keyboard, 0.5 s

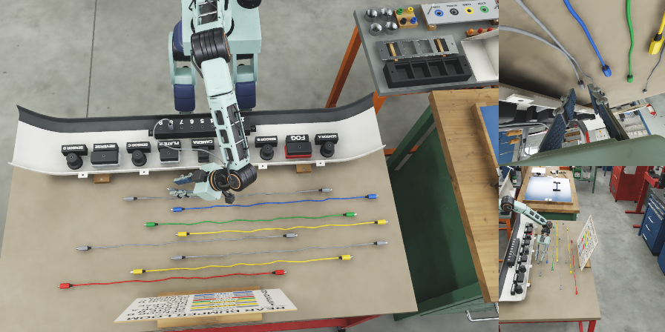R -158 1368 539, -69 71 15, -22 0 -98, 31. Base. Camera 1397, 4 91 41, 100 -5 0

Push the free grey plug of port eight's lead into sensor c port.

> a3 f4 s1 x8
